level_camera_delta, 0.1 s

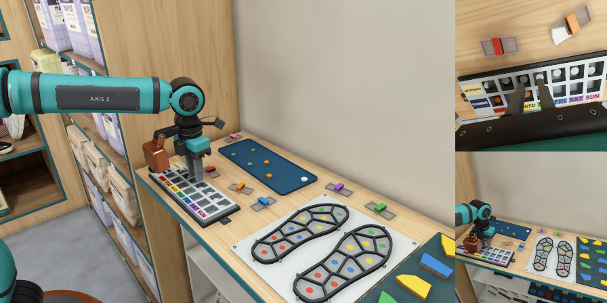R -122 476 794, 0 100 0, 62 0 -78, 25. Camera 523, -3 46 89, 100 7 0

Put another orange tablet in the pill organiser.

R565497510
